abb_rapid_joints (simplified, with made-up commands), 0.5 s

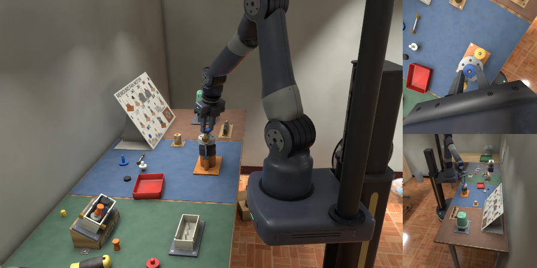R joints 56 22 108 0 36 -1, 287 -330 169, 14 -20 -97, -82 -57 0, 29. Torso joints 523. Base. Camera 309 860 668, 0 -92 -40, -100 2 -5
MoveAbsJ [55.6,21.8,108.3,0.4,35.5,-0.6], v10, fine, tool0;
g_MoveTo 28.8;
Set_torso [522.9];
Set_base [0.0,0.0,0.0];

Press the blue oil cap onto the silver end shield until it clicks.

MoveAbsJ [55.6,23.3,109.0,0.5,33.3,-0.7], v30, fine, tool0;
g_MoveTo 0.5;
